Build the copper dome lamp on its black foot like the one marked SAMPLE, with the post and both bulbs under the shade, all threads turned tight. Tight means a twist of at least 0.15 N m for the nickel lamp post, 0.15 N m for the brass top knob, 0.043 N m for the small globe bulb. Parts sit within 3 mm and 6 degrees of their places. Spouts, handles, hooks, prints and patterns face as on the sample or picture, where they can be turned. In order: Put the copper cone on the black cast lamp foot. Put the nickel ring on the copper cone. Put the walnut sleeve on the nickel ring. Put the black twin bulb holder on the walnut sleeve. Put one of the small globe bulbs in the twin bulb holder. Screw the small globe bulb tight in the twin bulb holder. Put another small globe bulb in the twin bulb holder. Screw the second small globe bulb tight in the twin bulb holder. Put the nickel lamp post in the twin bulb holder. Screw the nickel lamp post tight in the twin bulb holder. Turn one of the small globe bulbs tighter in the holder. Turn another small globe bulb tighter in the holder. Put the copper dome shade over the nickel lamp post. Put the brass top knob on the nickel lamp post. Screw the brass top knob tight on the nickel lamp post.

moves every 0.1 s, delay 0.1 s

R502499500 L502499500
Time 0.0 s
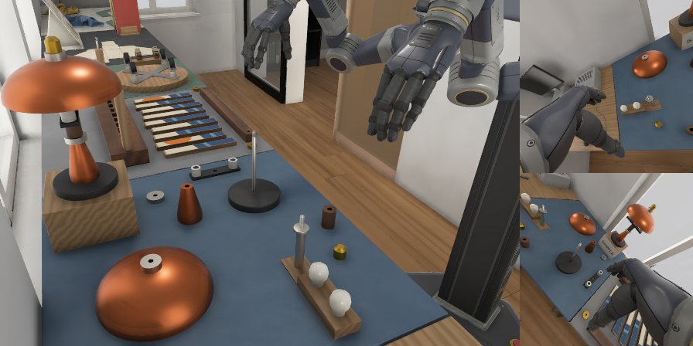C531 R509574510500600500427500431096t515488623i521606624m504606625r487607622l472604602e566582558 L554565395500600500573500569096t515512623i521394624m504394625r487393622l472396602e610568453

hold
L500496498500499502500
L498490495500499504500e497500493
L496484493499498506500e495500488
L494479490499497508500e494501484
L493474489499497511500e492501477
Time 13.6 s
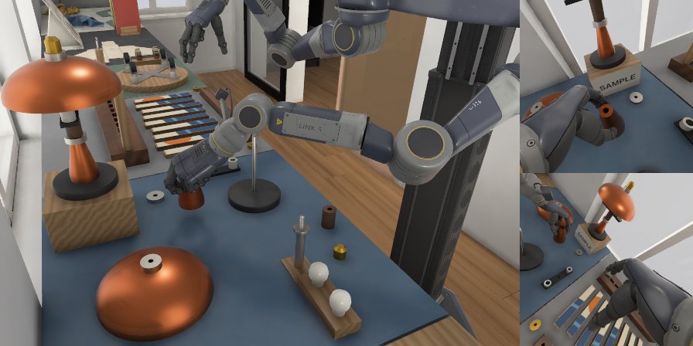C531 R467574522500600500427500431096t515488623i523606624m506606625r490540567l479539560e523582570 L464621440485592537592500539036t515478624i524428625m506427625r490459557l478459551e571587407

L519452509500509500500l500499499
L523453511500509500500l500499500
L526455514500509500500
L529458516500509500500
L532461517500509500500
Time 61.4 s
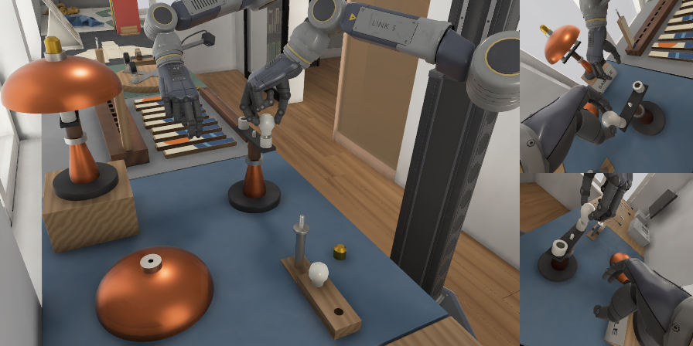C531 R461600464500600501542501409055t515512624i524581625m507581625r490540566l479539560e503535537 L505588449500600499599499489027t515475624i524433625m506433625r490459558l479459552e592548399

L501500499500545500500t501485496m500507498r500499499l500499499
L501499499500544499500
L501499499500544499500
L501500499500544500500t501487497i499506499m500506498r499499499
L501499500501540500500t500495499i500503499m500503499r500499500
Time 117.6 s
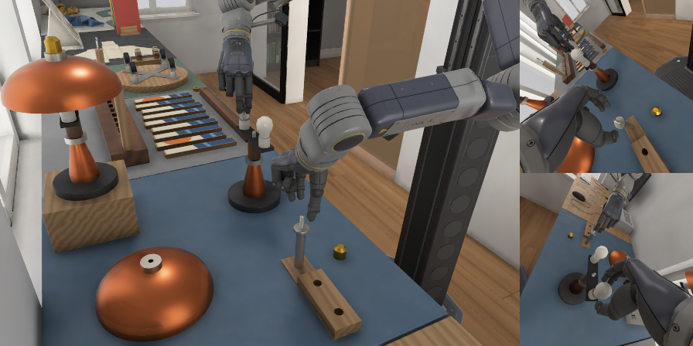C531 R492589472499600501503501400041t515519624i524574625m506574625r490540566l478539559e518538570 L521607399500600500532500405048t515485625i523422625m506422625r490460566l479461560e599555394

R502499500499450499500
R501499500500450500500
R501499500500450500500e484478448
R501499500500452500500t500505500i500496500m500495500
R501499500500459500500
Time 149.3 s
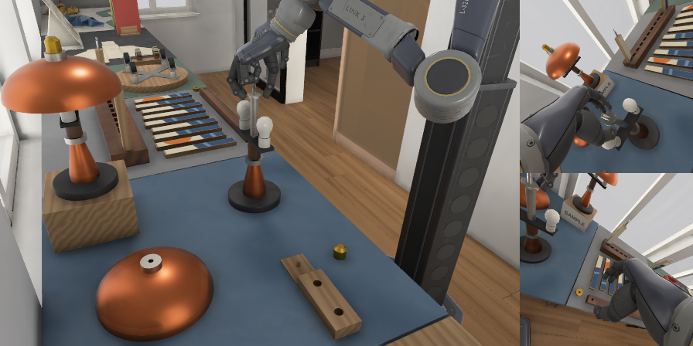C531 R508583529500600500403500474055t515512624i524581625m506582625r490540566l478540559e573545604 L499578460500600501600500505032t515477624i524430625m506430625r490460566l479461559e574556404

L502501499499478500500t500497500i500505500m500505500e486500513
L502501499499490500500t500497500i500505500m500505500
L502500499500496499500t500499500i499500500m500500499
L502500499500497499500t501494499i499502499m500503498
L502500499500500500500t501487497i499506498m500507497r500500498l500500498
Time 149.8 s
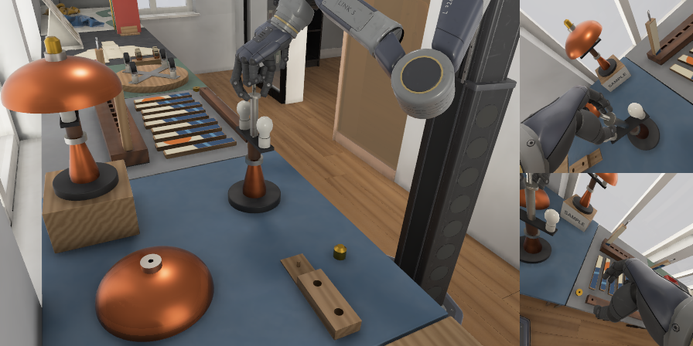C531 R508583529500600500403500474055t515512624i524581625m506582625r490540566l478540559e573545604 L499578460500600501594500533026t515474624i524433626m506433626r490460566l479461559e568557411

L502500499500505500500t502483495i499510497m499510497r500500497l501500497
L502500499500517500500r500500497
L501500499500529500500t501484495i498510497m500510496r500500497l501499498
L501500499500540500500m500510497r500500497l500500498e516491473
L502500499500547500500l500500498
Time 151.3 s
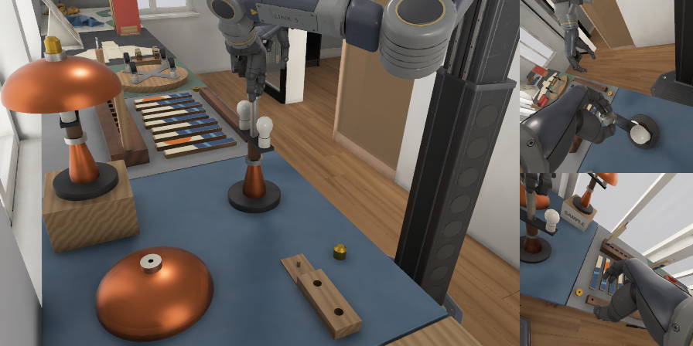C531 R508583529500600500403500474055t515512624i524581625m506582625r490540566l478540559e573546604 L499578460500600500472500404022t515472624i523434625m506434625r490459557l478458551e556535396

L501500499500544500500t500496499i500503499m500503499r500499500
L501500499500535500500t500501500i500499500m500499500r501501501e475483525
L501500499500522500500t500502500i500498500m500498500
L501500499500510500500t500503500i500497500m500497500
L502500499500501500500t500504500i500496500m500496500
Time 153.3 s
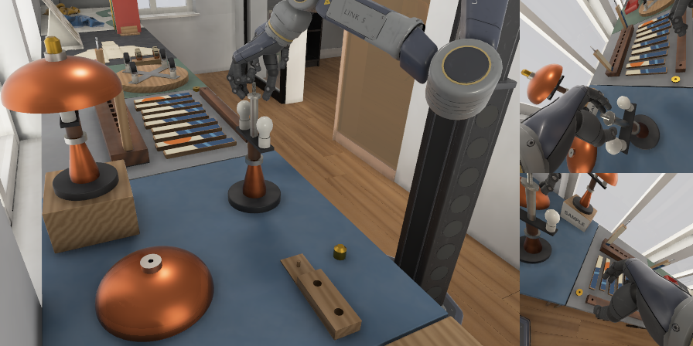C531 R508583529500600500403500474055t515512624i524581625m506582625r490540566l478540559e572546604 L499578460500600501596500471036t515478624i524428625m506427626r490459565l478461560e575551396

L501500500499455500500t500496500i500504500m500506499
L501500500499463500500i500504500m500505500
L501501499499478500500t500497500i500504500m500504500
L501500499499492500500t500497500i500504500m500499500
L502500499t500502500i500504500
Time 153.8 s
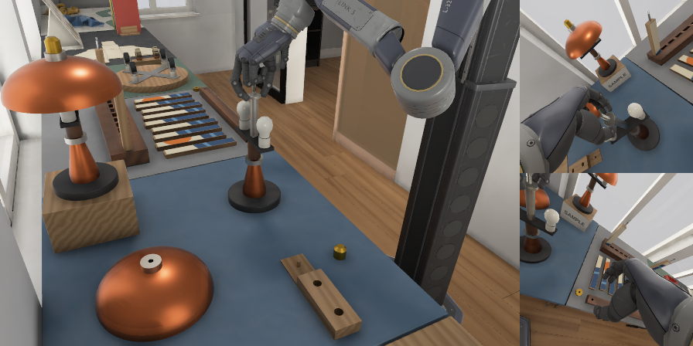C531 R508583529500600500403500474055t515512624i524581625m506582625r490540566l478540559e573545604 L499578460499600500594501534026t515474624i524433625m506433625r490459565l478461560e568557410

Lt500499500i500501500m500501500
Lt500493499i499503499m500505499r500500499l501500498
Lr500500497
Lt500492498i499504499m500504499l501500497
L502501499t501491498i499505499m500505499r500500497
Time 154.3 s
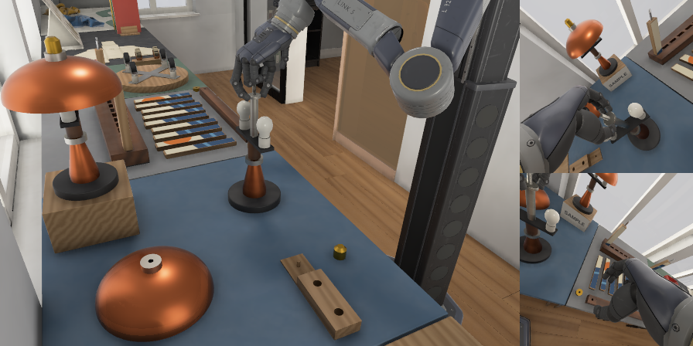C531 R508583529500600500403500474055t515512624i524581625m506582625r490540566l478540559e573545604 L499578460499600500594501534024t515473624i524434625m506434625r490459564l479461558e567556410

Lt501489497i499506498m500506498r500500497l501500497
Lt501489497i499507498
Lt501487497i499508498m499507498r500500497l500500498
Lt501485496m499508497l500500498
L501500499500506499500i499509498r500499497l500500498
L501500499500519499500l500499498e510496485
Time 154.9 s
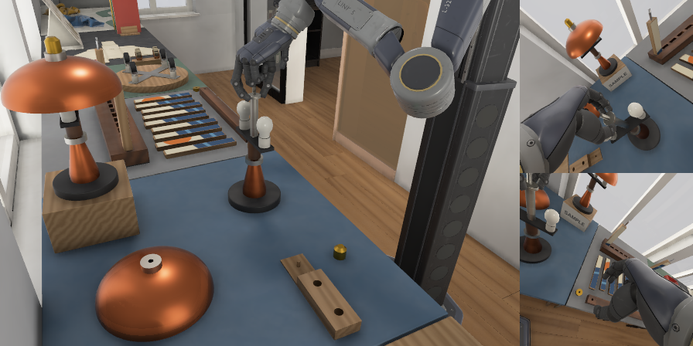C531 R508583529500600500403500474055t515512624i524581625m506582625r490540566l478540559e573545604 L499578460499600500594501534023t516472624i524434625m506434625r490460559l479461554e568557410

L502500499500533500500
L502500499500543500500r499499499l500499499e519488469
L502501499500549500500
L502501499501551500500
L502501499501551500500t500485495r500499499l500499499
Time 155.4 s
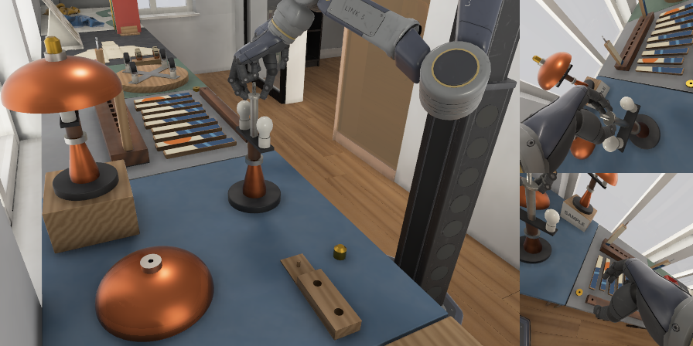C531 R508583529500600500403500474055t515512624i524581625m506582625r490540566l478540559e573545604 L499578460500600499596500471022t516472624i524434625m505435625r490458557l478460552e574551397

L501501498500550500500
L501500498500550500500
L501500499500551499500
L501501499500551499500
L501501499500552500500
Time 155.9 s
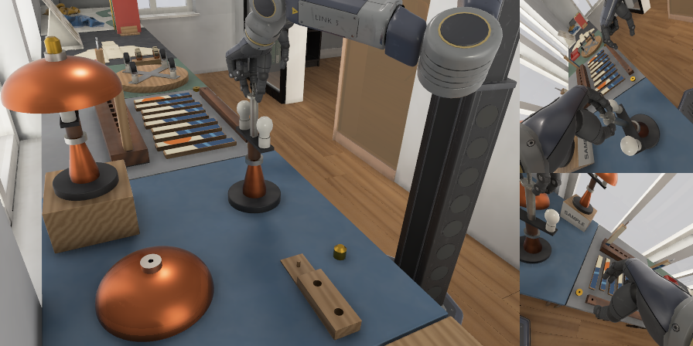C531 R508583529500600500403500474055t515512624i524581625m506582625r490540566l478540559e573545604 L499578460500600499533500406022t515471623i524434625m505434625r490457556l478459551e567538390

L501500499500552500500
L501500499500552499500e457477527
L501500500500549499500t500491498i499505498m500505498
L501500500499542500500t500498500i500501500m500501500
L501500500499532500500t500501500i500499500m500499500
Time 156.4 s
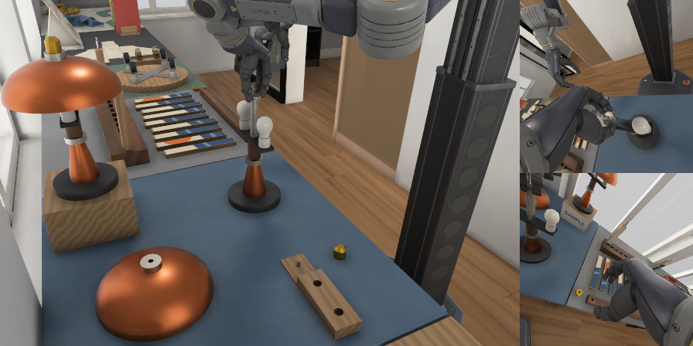C531 R508583529500600500403500474055t515512624i524581625m506582625r490540566l478540559e573546604 L499579460500600501443500418023t515472623i524434625m505434625r490457556l478459551e546528402

L501500499500519500500t500502500i500497500m500497500
L502500499500507500500t500503500i500496500m500496500
L502500499499500500500t500503500
L502499500500492500500i500497500m500497500r500501502l500501501e502499495
L502499500500480500500t500502500r500503503l501503503
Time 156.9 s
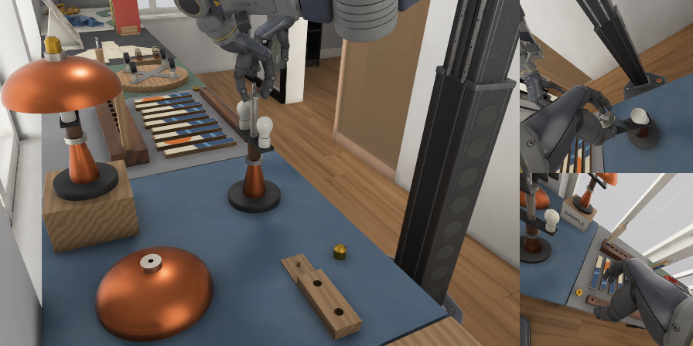C531 R508583529500600500403500474055t515512624i524581625m506582625r490540566l478540559e573545604 L498579460500600500421500439031t515476624i524430625m505430625r490457556l478459551e540525409

L501499499500468500500m501499500r500502506l501502505
L502500499500458500500t500502500r500501504
L502500499500452501500r500500503e537519470
L502499499501450501500r500500502l500500502
L502499500501450500500r500500502
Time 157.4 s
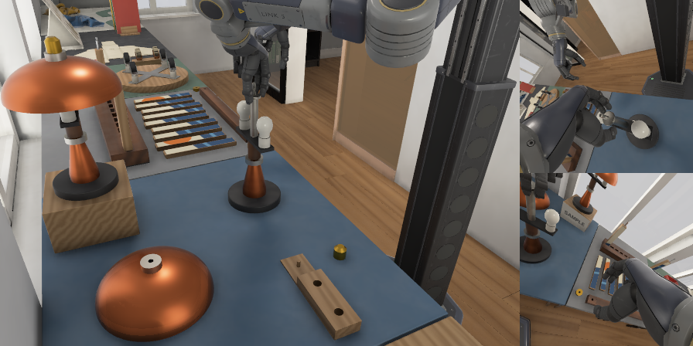C531 R508583529500600500403500474055t515512624i524581625m506582625r490540566l478540559e573545604 L499579460500600499472499404035t515478624i524428625m506428625r490460562l479461556e553532397

L502500500501450500500r500500502l500500502e536515484
L502499501500450500500r500500502
L502499501500451500500r500500502l501500502
L501499501501452500500
L501499501501452500500r500500501
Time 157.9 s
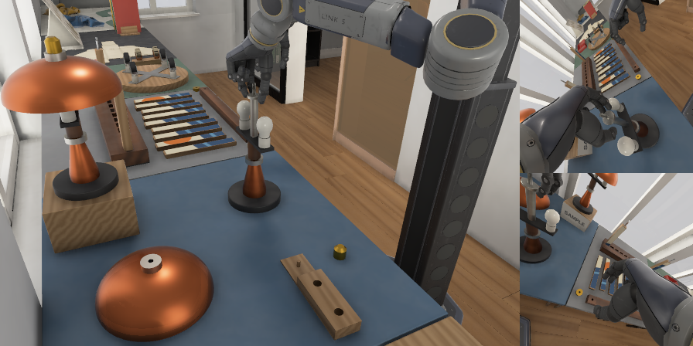C531 R508583529500600500403500474055t515512624i524581625m506582625r490540566l478540559e573545604 L499579460500600499560499420035t515478624i524428625m506428625r490460565l478461559e571540389

L501500500500452500500
L500500500499451500500
L500500500499451500500t500497500i500505500m500504500
L500500500500457500500
L501500500499466500500t500497501i500505500m500504500e482507524
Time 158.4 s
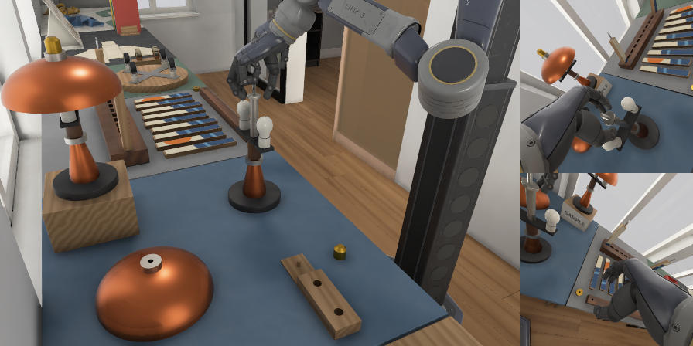C531 R508583529500600500403500474055t515512624i524581625m506582625r490540566l478540559e573545604 L499579460500600501600500498034t515478624i524429625m506429625r490460566l479461560e572552400

L502500499499479500500t500497501i500505500m500504500
L501500499499490500500t500497500i499501500m500504500
L502500499500496499500t500495500m500499500
L502500499500498500500t500496499i499503499m500501499
L502500499500501500500t501490497i499508498m500505498r500500498l500499498
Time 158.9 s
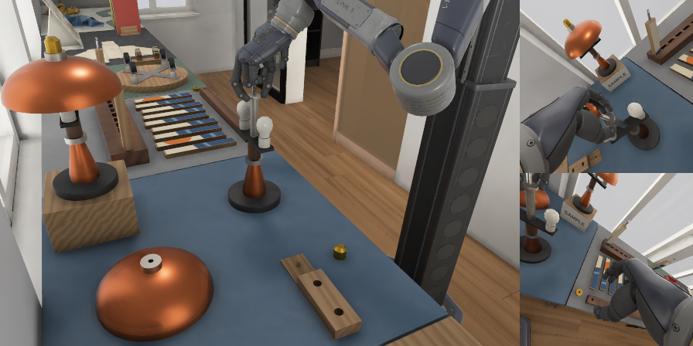C531 R508583529500600500403500474055t515512624i524581625m506582625r490540566l478540559e573545604 L499578460500600500594500533026t515474625i524433626m506433625r490460566l479461560e567554408

L502500499499506500500t501484495i499511497m499509497r500500497l500500497
L501500499499518500500t501483495i499512497m499510497r500500497l501500497
L501500499500530500500m500508497r500500497l501499497e514493477
L502500499500540500500t501483495r500500497l501499498
L502500499500547499500i498510497r500500497l500500498
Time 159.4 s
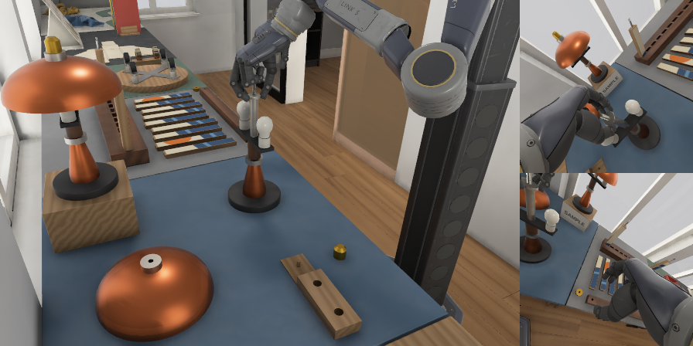C531 R508583529500600500403500474055t515512624i524581625m506582625r490540566l478540559e573545604 L499579460500600500600500509022t515472624i524435625m506435625r490460562l479461556e570553402

L502500499500550499500r500500497l500500498e507474469
L502500499501551500500
L502500499501550500500i498511497r500499497l500499498
L502500499500549500500
L501500499500549500500
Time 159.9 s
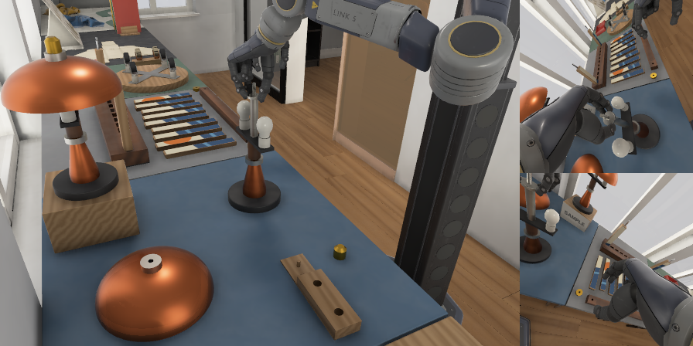C531 R508583529500600500403500474055t515512624i524581625m506582625r490540566l478540559e573545604 L499579460500600500568500427022t515472624i524434626m506434625r490460558l479460553e572540388

L501500499500550499500r499499499l500499499
L501500499500551499500
L501500499500552499500
L501500499500552500500r500498499e459480527
L502500499500550500500t501488497i499509498m500506498r500499499
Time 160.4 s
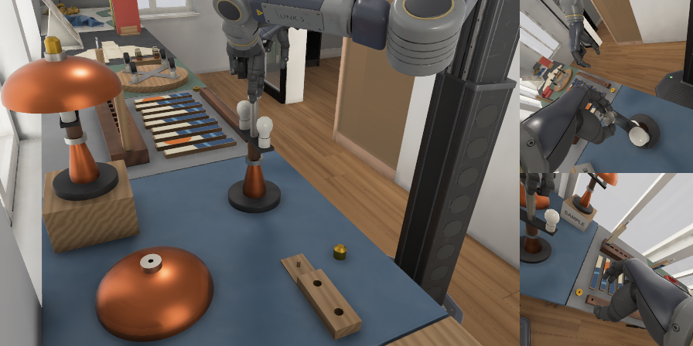C531 R508583529500600500403500474055t515512624i524581625m506582625r490540566l478540559e573545604 L498579460500600500481500402022t515472624i524434626m506434625r490458556l478458551e555532395

L502500499500543500500t500496499i500503499m500502499r500501500
L501499499499535500500t500501500i500499500m500499500
L501499499499522500500t500502500i500497500m500498500e484488518
L502500499500510500500t500503500i500496500m500497500
L502500499500501500500t500504500i500496500m500496500
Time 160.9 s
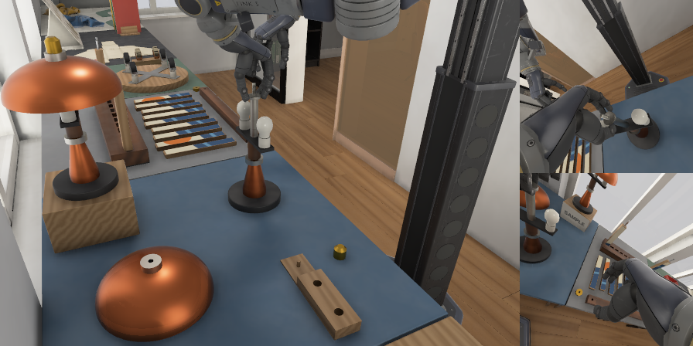C531 R508583529500600500403500474055t515512624i524581625m506582625r490540566l478540559e573545604 L498579460500600500422500438026t515474624i525433626m506432625r490459556l478458551e540524408

L502500500500495500500i499496500m500496500r500502502l500502504
L501499500500483500500m500498500r500501506l500501503
L501500500500471500500t500502500r500500505l501501506
L502500499500460501500r500500503l501501504e528514471
L502499498500453501500r500500502l501501504
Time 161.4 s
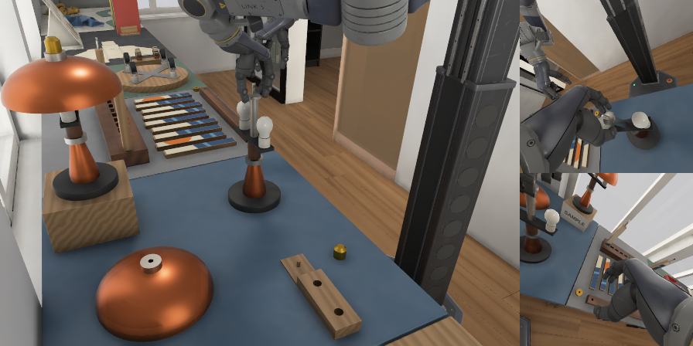C531 R508583529500600500403500474055t515512624i524581625m506582625r490540566l478540559e573545604 L498579460500600500437500422035t514478624i524428626m506428625r490460561l478460555e544526404

L502499498501450500500r500500502l500500502
L502500500501449500500r500500502l500500502e540517475
L502499501500449500500r500500502
L502499501500449500500r500500502
L502499501501450500500
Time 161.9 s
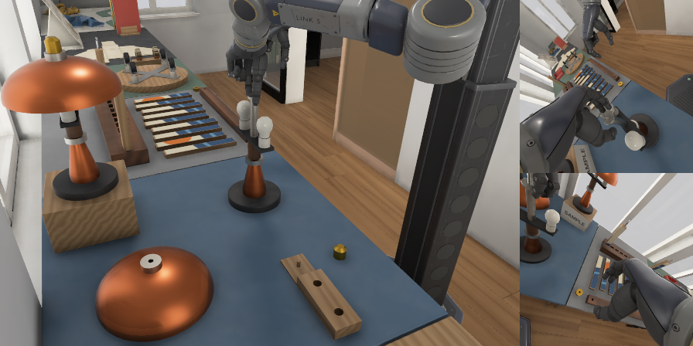C531 R508583529500600500403500474055t515512624i524581625m506582625r490540566l478540559e573545604 L499579459500600499524499403036t514479624i524428626m506428625r490460565l478461560e564535389

L502499501501452501500
L501499501500453500500
L500500500500452500500
L500500500500450500500
L500500500500449500500t501499501i500503500m500501501
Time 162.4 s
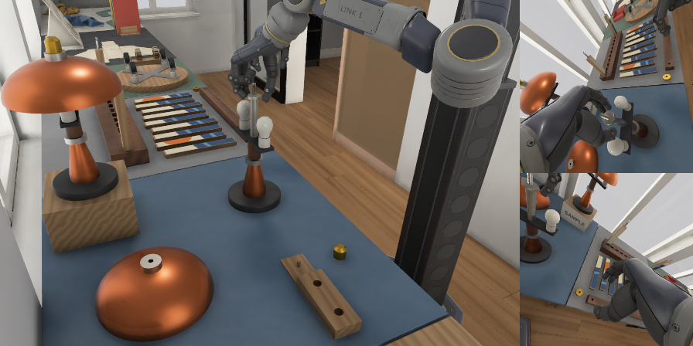C531 R508583529500600500403500474055t515512624i524581625m506582625r490540566l478540559e573545604 L499579460500600500591500459036t514479624i524428626m506428625r490460566l478461560e573544391

L501500500499453500500t501496501i500506500m500504501e479516532
L501500500499461500500t500495500i500506500m500505500
L501500499499475500500t500494500i500506500m500506500
Lt500495500m500506500
Lt500499500i500502500m500501500
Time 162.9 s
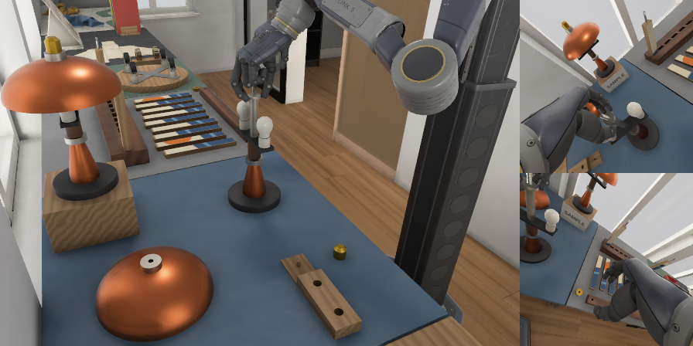C531 R508583529500600500403500474055t515512624i524581625m506582625r490540566l478540559e573545604 L499579460499600501595501532026t515474625i524433626m506433626r490460566l478461560e566553406

Lt501492498i499505499m500504498r500499499l501500499
Lt501485495i499508497m499507496r500500497l501500497
L502500499500509500500t502481494i498511496m499509496
L502500499500523500500r500500497l501500497e512493481
L502500499500537500500t501483495r500500497
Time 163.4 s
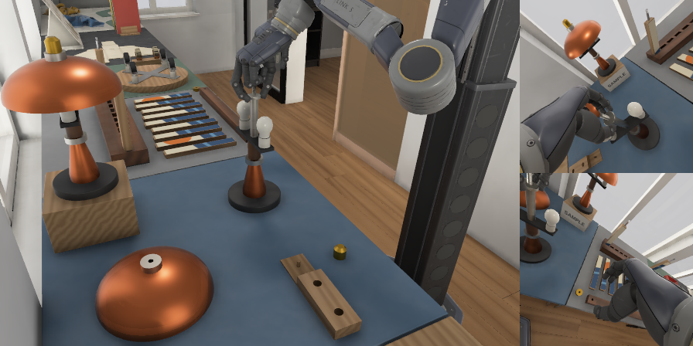C531 R508583529500600500403500474055t515512624i524581625m506582625r490540566l478540559e573545604 L499579460499600500596501529022t516472624i524435625m506434625r490460563l479461557e566553405

L502500499500546500500r500500497l500500498
L502500499500550500500r500500497l500500498
L502500499500550500500
L501500499500549500500t500484495r500499497l500499498
L501500499500548500500
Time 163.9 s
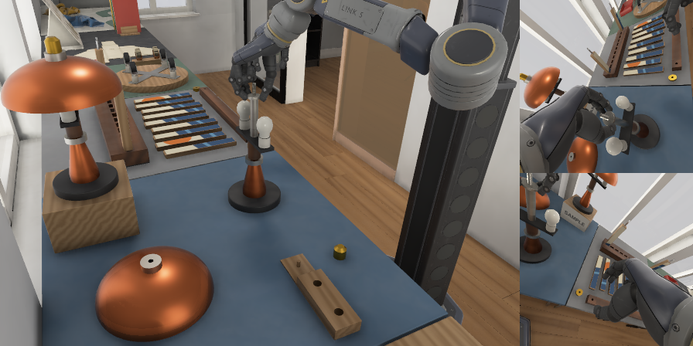C531 R508583529500600500403500474055t515512624i524581625m506582625r490540566l478540559e573545604 L499579460500600499586500450022t516471624i524434625m505434625r490460559l479461554e573543390

L501500498501547500500
L501500498501548499500t499484495r500499499l500499498
L501500499500550500500
L501500499500551500500
L501499499500551500500r499499499e458482525
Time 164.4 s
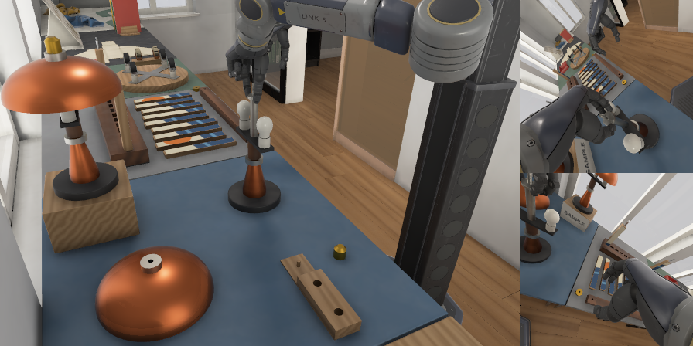C531 R508583529500600500403500474055t515512624i524581625m506582625r490540566l478540559e573545604 L499579460500600499514500401022t515471624i524434625m505434625r490459557l478459551e562533390

L500499499500552500500
L500499500500549500500t500490497i499506498m500505498r500499500
L501499500500541500500t500498500i500501500m500501500r501500500e468483531
L501499500500531500500t500501500i500499500m500499500
L501499499500518500500t500502500i500497500m500497500r500501500
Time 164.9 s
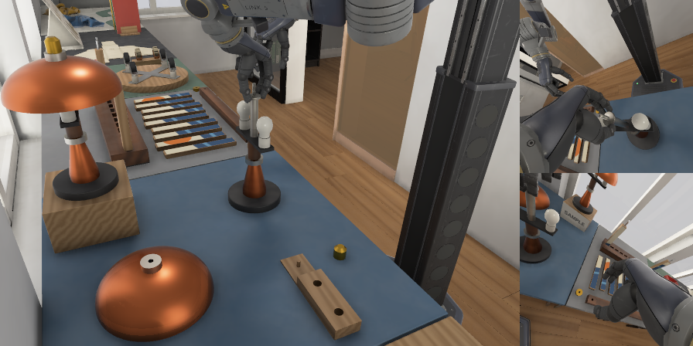C531 R508583529500600500403500474055t515512624i524581625m506582625r490540566l478540559e573545604 L499579460500600500431500427024t515473624i524434625m505434625r490458556l478459551e543524404

L501500499500507500500t500503500i500497500m500496500
L502500500500500500500t500503500i500496500m500496500
L502500500500492500500t500503500r500501502l500501501
L501500499500480501500i500498500r500501504l501503503
L501500499500468501500t500502500m501499500r500501507l501502505e520510476
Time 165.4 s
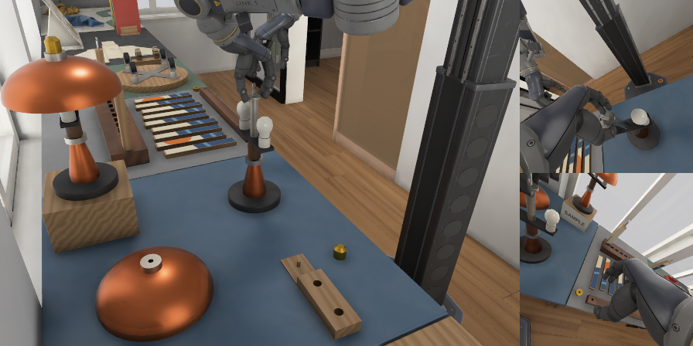C531 R508583529500600500403500474055t515512624i524581625m506582625r490540566l478540559e573545604 L499579460500600500423500436033t515476624i524429625m505429625r491459557l478459551e540523407

L502499499500458500500i500499500
L503499499500452500500l500500503
L502499499501450500500r500500502e539516471
L502499500501450500500l500500502
L502500500500450500500r499500502
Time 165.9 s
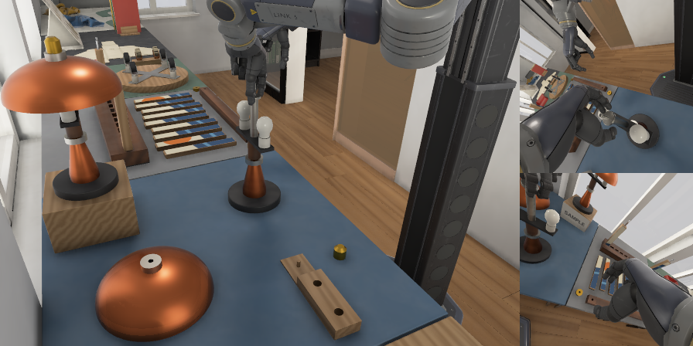C531 R508583529500600500403500474055t515512624i524581625m506582625r490540566l478540559e573545604 L499579459500600500491500400035t515478624i524428625m506428625r491460564l479461557e557531392

L501500501500451500500l500500502
L501499501501453500500e522506491
L502499501501455500500
L502499501500456500500
L501499500500455500500
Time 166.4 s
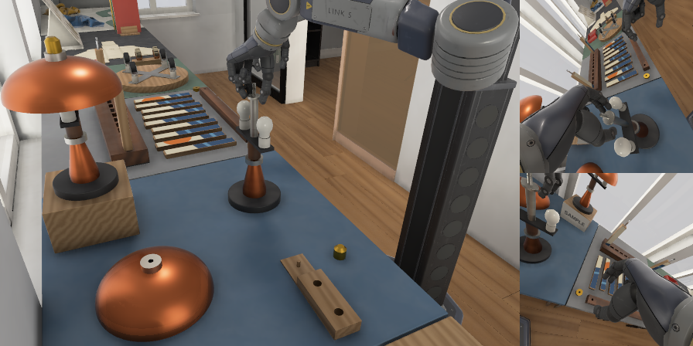C531 R508583529500600500403500474055t515512624i524581625m506582625r490540566l478540559e573545604 L499579460500600500572500430036t515478624i524428625m506428625r490460566l478461559e571536386

L500500500500452500500
L500500500500450500500t500498500i500503500m500502500
L500500500499455500500t500496500i500505500m500505500
L500500500499463500500i500505500
L501500500499475500500t500496500i500505500m500505500e484505519
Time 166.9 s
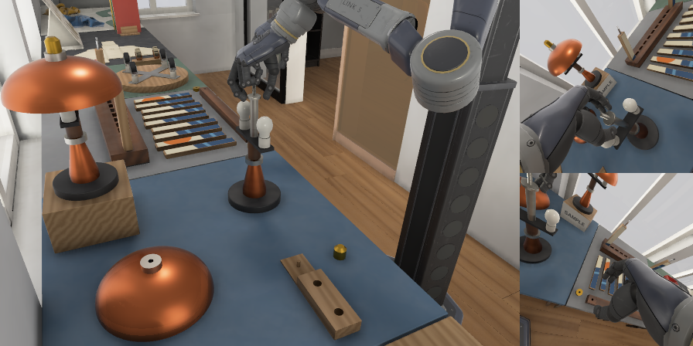C531 R508583529500600500403500474055t515512624i524581625m506582625r490540566l478540559e573545604 L499579460500600501600500501033t515477624i524429625m506429625r490460566l478461559e568549399

L502500499499487500500t500497500i500505500m500505500
L502500498499495500500t500497500i500503500m500500499
L502500499500498499500t501496499i499503499m500502499
L502500499500500499500t501489497i499506498m500506498r500499498l501499498
L502500499500503500500t501487497i498507498m500507498r500500497
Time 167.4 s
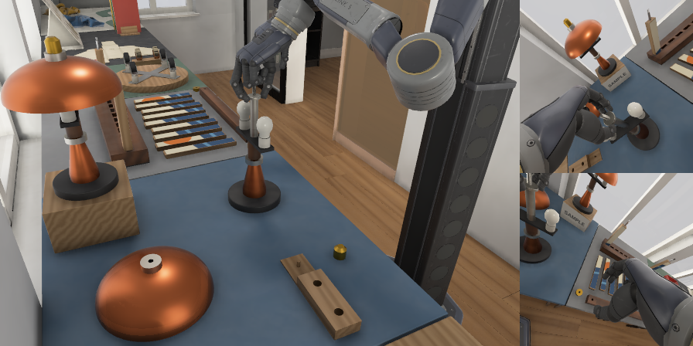C531 R508583529500600500403500474055t515512624i524581625m506582625r490540566l478540559e573545604 L499579460500600500594500533025t515473624i524434626m506433625r490460566l478461559e564550404

L502500499500514500500i498508498m499507498l501499497
L502500499500526500500r500500497
L502500499499538500500t501488497i499508498r500500497l501500498e517486471
L502500498500546500500t500486496i499509497m500507497r500500497l500500498
L502500498500549500500t500484495i499510497m500508497r500500497l500500498
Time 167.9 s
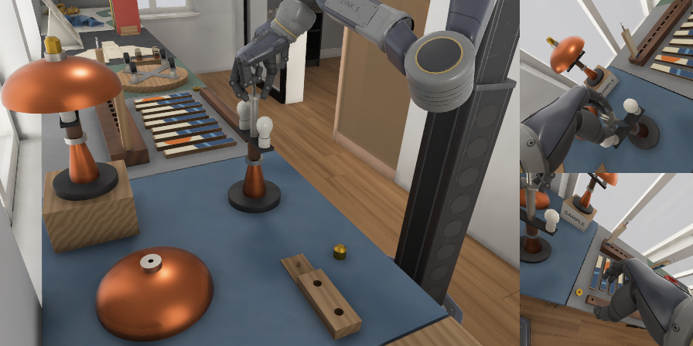C531 R508583529500600500403500474055t515512624i524581625m506582625r490540566l478540559e573545604 L499579460500600500600500498023t516472624i524434626m505434625r490460562l479460556e569547396

L502501499500548500500l500500498
L501501499500546500500r500499497l500499498
L501500498501545500500l500499498
L501500498501545500500
L500500499500547500500t500485496r500499499l500499499
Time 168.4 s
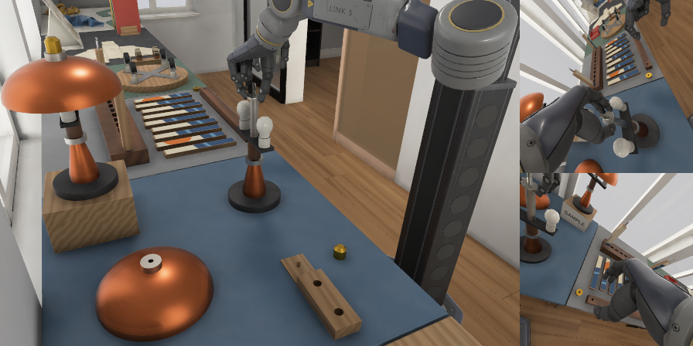C531 R508583529500600500403500474055t515512624i524581625m506582625r490540566l478540559e573545604 L499579460500600499563500422022t515471624i524434625m505434625r490459558l478459552e570534385

L500500499500549500500
L501500499500550500500e464488520
L501500499500551500500r500499499
L500500499500551500500
L500500500500548500500t500490497i499506498m501505498e462483534
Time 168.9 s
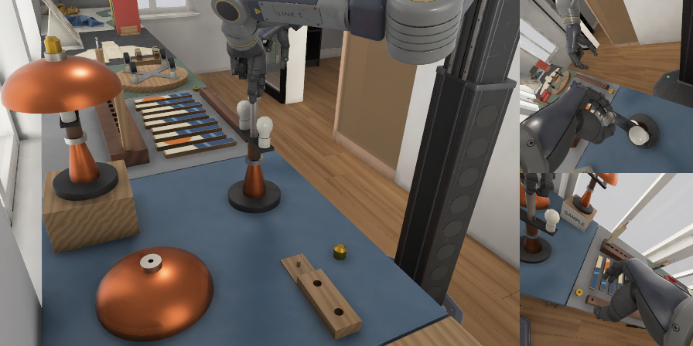C531 R508583529500600500403500474055t515512624i524581625m506582625r490540566l478540559e573545604 L499579460499600500487499401022t514471624i524435625m505434625r490458557l478458551e553528394

L501500500500542500500t500498500i500501500m500501500
L501499500500533500500t500501500i500499500m500499500r500501501
L501499500499519500500t500502500i500497500m499498500
L501500500499508500500t500503500i500496500m500496500
L502500499500500500500t500504500i500495500m500495500r500500501l500500501
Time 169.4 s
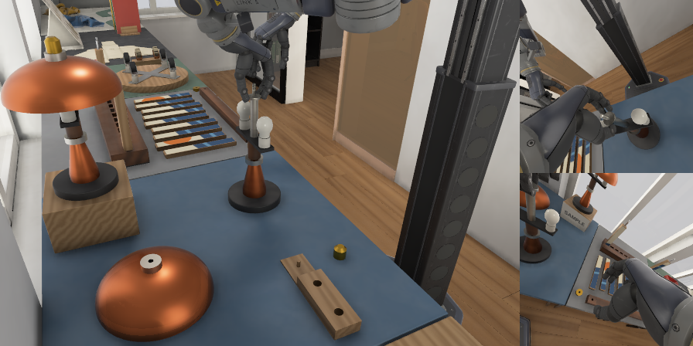C531 R508583529500600500403500474055t515512624i524581625m506582625r490540566l478540559e573545604 L498579460500600500421500438026t515474624i524432625m505432625r490459557l478458551e540522407

L502500499500493500500r500502503l501502503
L502500499500481500500r500501506l500501503e510504485
L502500499500469500500t500502500m501500500l501502505
L502499499500458500500
L502499499500452501500r500500502l500500503e536515468
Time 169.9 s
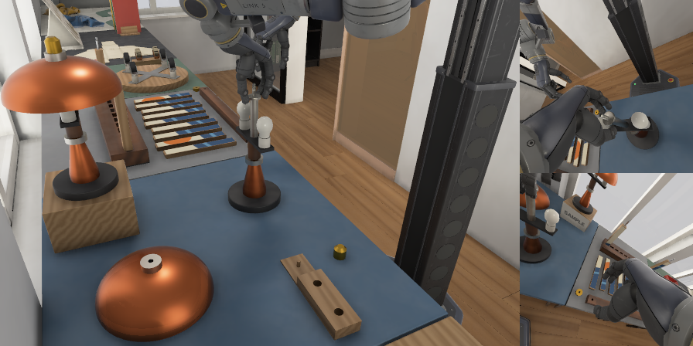C531 R508583529500600500403500474055t515512624i524581625m506582625r490540566l478540559e573546604 L499579460500600500434500425035t515478624i524428625m505427625r490460561l478460554e544524402

L502499499501449501500i499500500r500500502l500500502
L502499500501449500500r500500502l500500502e538511474
L502499500501450500500r500500502
L501500501501452500500e530514488
L501500501501453500500e525520497
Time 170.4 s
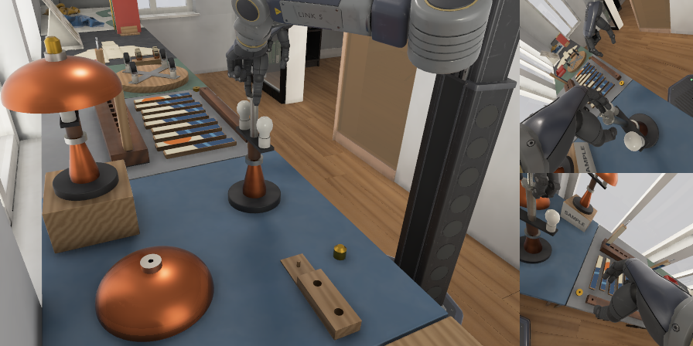C531 R509583529500600500403500474055t515512624i524581625m506582625r490540566l478540559e573545604 L499579459500600499527499404036t514479624i523427625m506428625r490460565l478461559e564531387

L501499501500454500500
L501499501500455500500
L501499500500454500500
L501500500500452500500
L500500500499450500500t501500500i500501500
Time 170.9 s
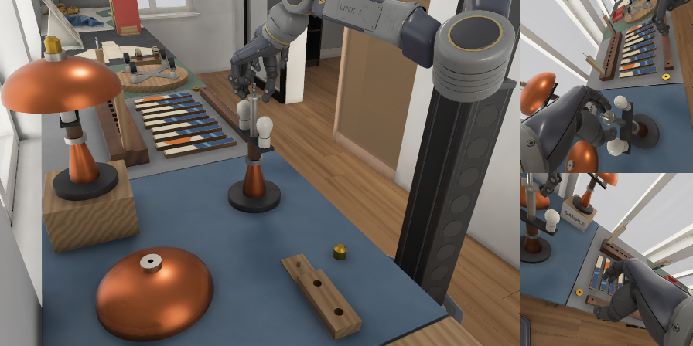C531 R508583529500600500403500474055t515512624i524581625m506582625r490540566l478540559e573545604 L499579460500600500591500458036t514479624i523427625m506428625r490460566l478461559e573541389

L500500500499453500500t501495500i500505500m500505500
L500500500499460500500
L501500499499473500500t500496500i500505500m500505500
L502500499499488500500t500497500i500505500m500505500
Lt500497500i500505500m499500500
